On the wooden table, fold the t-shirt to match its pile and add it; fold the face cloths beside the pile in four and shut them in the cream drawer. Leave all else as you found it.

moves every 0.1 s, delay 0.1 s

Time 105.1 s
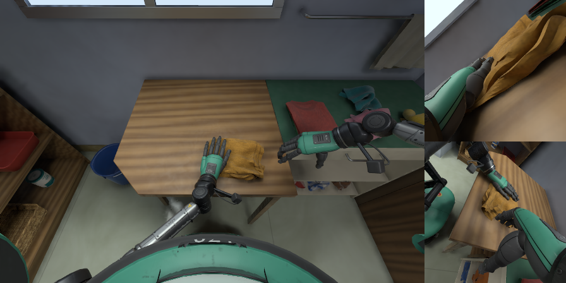C555 R574621313503600500403503522096t515488623i522606624m504606626r487607622l472602603e628542241 L508656328511586549482550415028t551395574i527357597m504347602r482355598l460377585e438603228 E500552

R500476511500501502500 Lr500500499
R500482509 Lr501500500
R500490506500500501500
R500496503 Lr500501501
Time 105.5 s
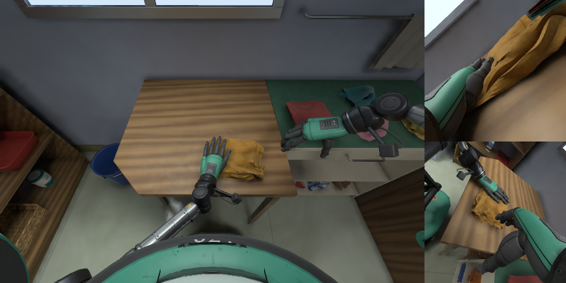C555 R574612317501600500403501524096t515488623i522606624m504606626r487607622l472603603e629540241 L508656328511586549482550415028t551395574i527357597m504347602r482355597l460377585e438603228 E500552

Lt499501502
Li500500501
Lr500501501
hold
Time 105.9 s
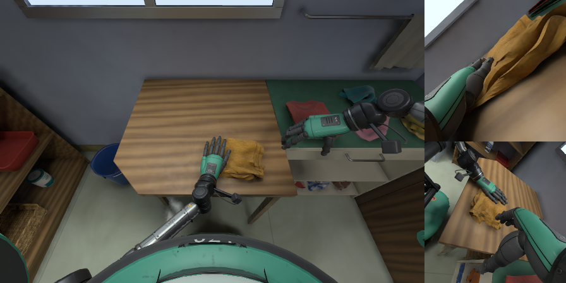C555 R574610318500600500403500524096t515488623i522606624m504606626r487607622l472603603e629540241 L508656328511586549482550415029t551395574i527356597m504347602r483355597l460377585e438603228 E500552

R500501500 Li500500499
hold
hold
Lr500501502
Li500499498
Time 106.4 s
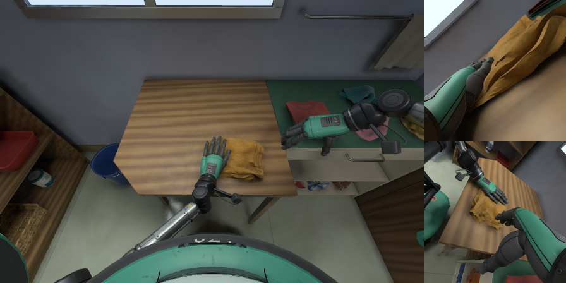C555 R574610317500600500403500524096t515488623i522606624m504606626r487607622l472603603e629540241 L508656328511586549482550416029t551395574i527357598m504347602r483355597l460377585e438603228 E500552

hold
Lt500500501i500499497
Li500499497r499501501
Lt500501501i500499496
Li501498495
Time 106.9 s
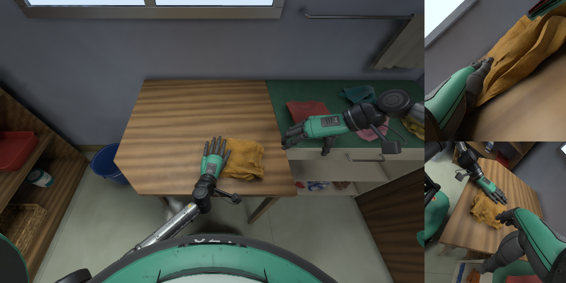C555 R574610317500600500403500524096t515488623i522606624m504606626r487607622l472603603e629540241 L508656328511586549482551416028t551395574i526357598m504347602r482355598l460377585e438603228 E500552

Li501497494
Lt500501501i501499497
Lt499500501i500500501
Lt498500501r500501500
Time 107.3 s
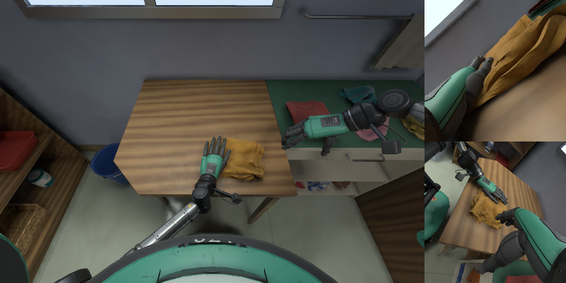C555 R574610317500600500403500524096t515488623i522606624m504606626r487607622l472603603e629540241 L508656328511586549482550415030t551395574i527354591m504347602r482355598l460377585e438603228 E500552

Li500501502
Lt500501502i500502504
Lt500501502
Li500502503r501501501
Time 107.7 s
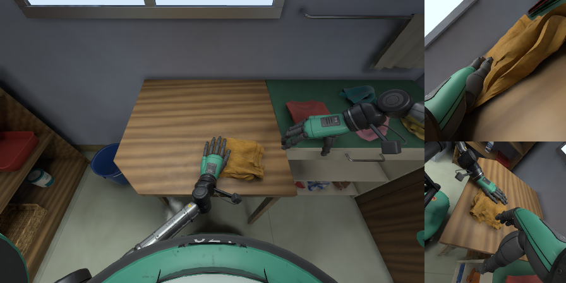C555 R574610317500600500403500524096t515488623i522606624m504606626r487607622l472603603e629540241 L508656328511587549482550415029t550395574i527355594m504347602r482356597l460377585e438603228 E500552

hold
Li500502502
Lr500500501
hold
Lt500501502
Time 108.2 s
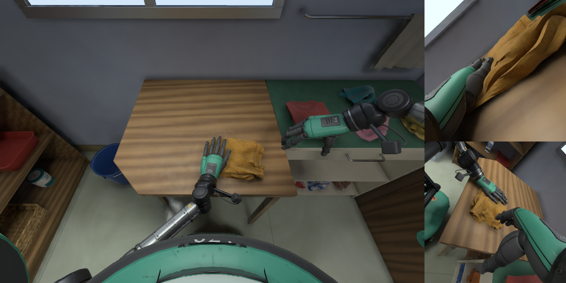C555 R574610317500600500403500524096t515488623i522606624m504606626r487607622l472603603e629540241 L508656328511586549482550415028t551395574i527356597m504347602r483355597l460377585e438603228 E500552

hold
hold
Li499501501
hold
hold
hold
hold
Lr500501501
Li500501501
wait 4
Lt500501501
Li501501502
hold
Lt500500501
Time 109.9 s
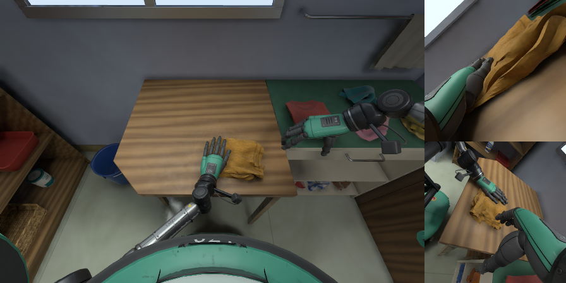C555 R574610317500600500403500524096t515488623i522606624m504606626r487607622l472603603e629540241 L508656328511586549482550415028t551395574i527356597m504347602r482355598l460377585e438603228 E500552

Lt499500501
Lt499501501i500501500
Lt500501502
hold
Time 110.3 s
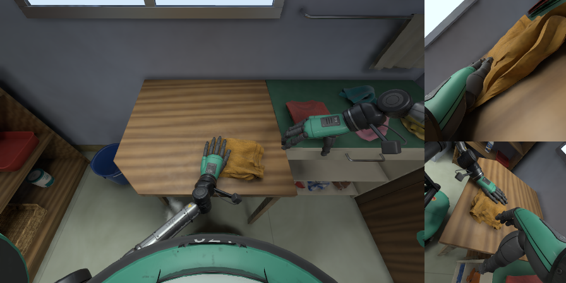C555 R574610317500600500403500524096t515488623i522606624m504606626r487607622l472603603e629540241 L508656328511586549482550415028t550395574i527357597m504347602r482355598l460377585e438603228 E500552

Lt499500502
Lt500501501i499501501
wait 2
Lt501501502
Lt499501502
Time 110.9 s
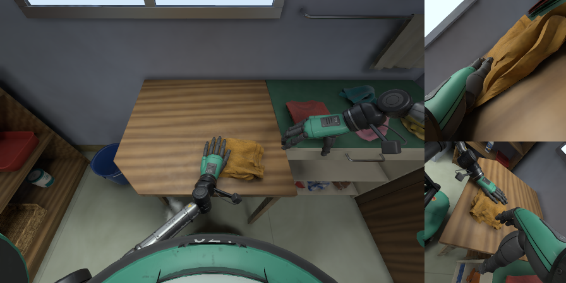C555 R574610317500600500403500524096t515488623i522606624m504606626r487607622l472603603e629540241 L508656328511586549482550415028t551395574i527357596m504347602r482355598l460377585e438603228 E500552

Lt500501502i500501502
hold
L500500501500500500500i500501502
L500496500500500501500
L499492500t500501501e495499502
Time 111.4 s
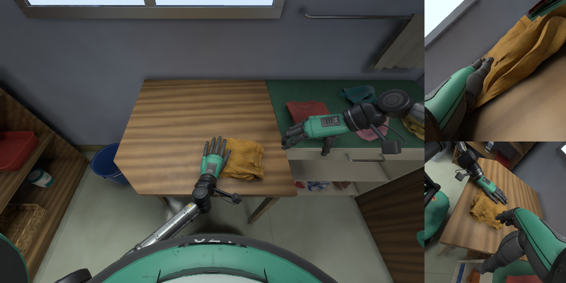C555 R574610317500600500403500524096t515488623i522606624m504606626r487607622l472603603e629540241 L508655328511586549482550415028t551395574i527357597m504347602r482355598l460377585e438603228 E500552

L499486500499499502500r500500499e492499504
R500500500 L499481500i500499499e493499503
L506482500500500501500t502499499r500499499e497499505
L515486501t503499499e504500509
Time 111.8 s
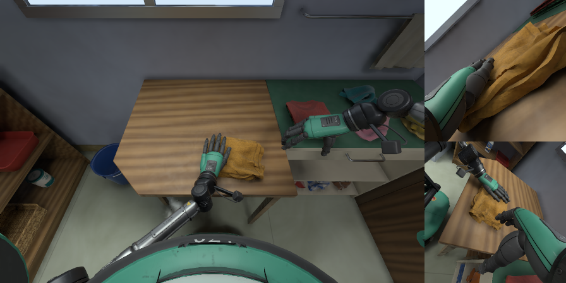C555 R574610317500600500403500524096t515488623i522606624m504606626r487607622l472603603e629540240 L508650327509587548482549415029t551396576i526357598m504347602r482356597l460377585e436602228 E500552

L524490502t504500499i500500499
L530493502i500500499
L533496501t501500500
L532499500
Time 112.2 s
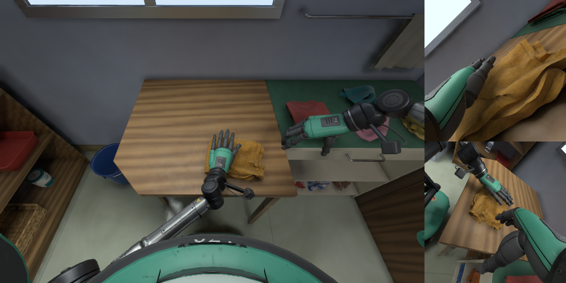C555 R574610317500600500403500524096t515488623i522606624m504606626r487607622l472603603e629540241 L517645328509587549481549415029t556396574i527357597m504347602r482355597l460377585e441603232 E500552

L530503499t501500500
L529509496t499500500i500500501
L522513493
L512515491
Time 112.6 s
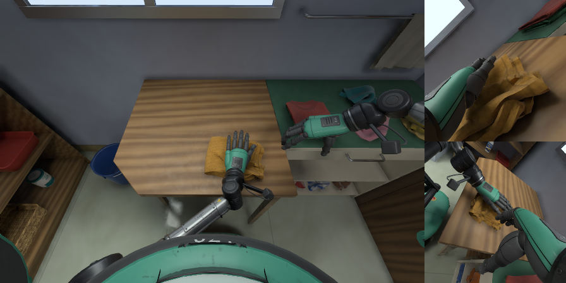C555 R574610317500600500403500524096t515488623i522606624m504606626r487607622l472603603e629540241 L531647328509587549481549415030t556396574i527356596m504347602r482355597l460377585e453603234 E500552

L504515489
L500513488i500500499
L499509491
Li500500499
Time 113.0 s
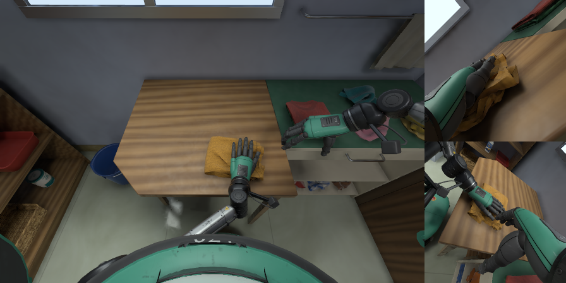C555 R574610317500600500403500524096t515488623i522606624m504606626r487607622l472603603e629540241 L534653323509587549481550415030t555396574i527357597m504347602r482355597l460377585e455603233 E500552

L500501499
Li500500501
hold
hold
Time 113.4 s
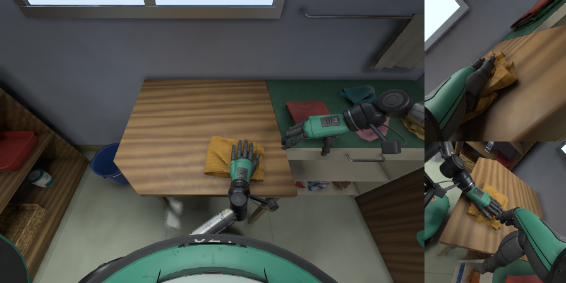C555 R574610317500600500403500524096t515488623i522606624m504606626r487607622l472603603e629540241 L534654322509587549481549415030t555396574i527356596m504347602r482355597l460377585e455603232 E500552

Ll500501500
L500501500i500500499
L500503500i500499499
L500504500i500501500
L500505500t501500500i500501501l500500501
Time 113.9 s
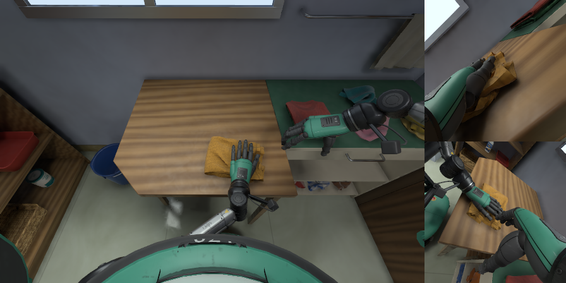C555 R574610317500600500403500524096t515488623i522606624m504606626r487607622l472603603e629540241 L534654322509587549481549415030t555396574i527356596m504347602r482355597l460377585e455603233 E500552

L500505500
L500504499
L499505499
L499505500t499500500r500501501
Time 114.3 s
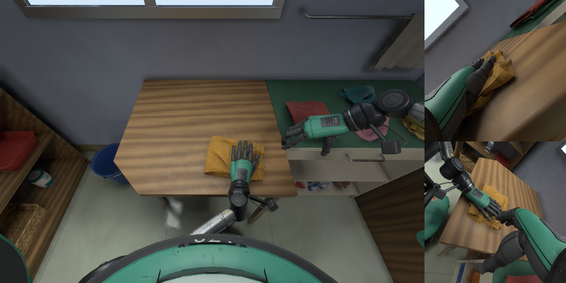C555 R574610317500600500403500524096t515488623i522606624m504606626r487607622l472603603e629540241 L534655322509587549482550415030t557396574i527356596m504347602r482355597l460377584e456602233 E500552

L499505500l500502502
L499506500
hold
L499507500r500501501
hold
Lt501500500
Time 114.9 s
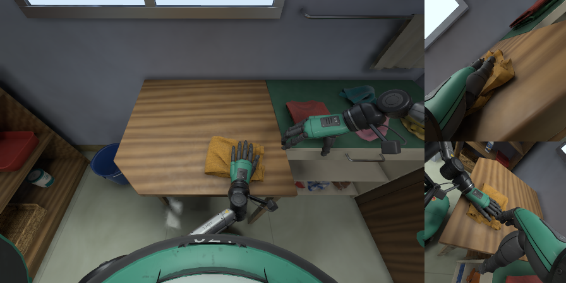C555 R574610317500600500403500524096t515488623i522606624m504606626r487607622l472603603e629540241 L534656323510587549482550415030t555396574i527356596m504347602r482355597l460377585e456602234 E500552

Ll501502502
Li501501501
Lr500501502
hold
Li500501501
hold
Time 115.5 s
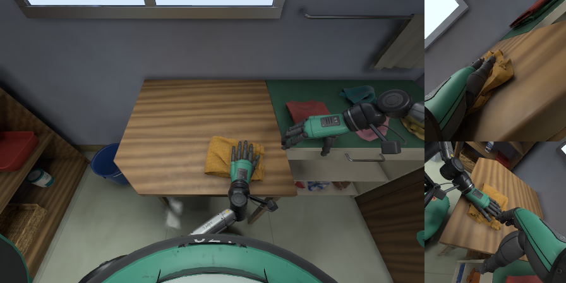C555 R574610317500600500403500524096t515488623i522606624m504606626r487607622l472603603e629540241 L534656323510587549482550415029t556396574i527357597m504347602r482355597l460377585e456602234 E500552

hold
Lt499500500
hold
Lr501502501
Li500499500
L500495500
L499487500e491501504
L498478500l500501502e487501505
